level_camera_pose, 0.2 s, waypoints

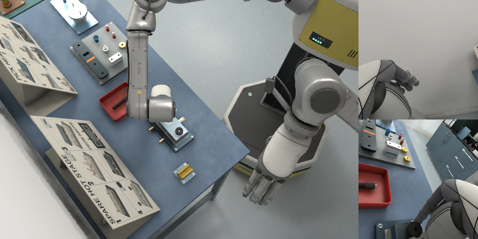R -43 1203 576, 0 100 0, -3 0 100, 13, tips 15 30 134, 16 71 136, 7 49 67, -11 47 60. L 203 788 225, 0 100 0, 48 0 88, 104, tips 9 10 133, 25 -112 135, 7 -113 135, -11 -113 131. Camera 1280, 2 92 40, 100 -3 0
R489801394500600500497500600013t500500500i500500500m500500500r500500500 L551697306500600500548500588104t500500500i500500500m500500500r500500500

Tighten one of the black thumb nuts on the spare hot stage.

R489800394500600500497500600015t500498499i500501499
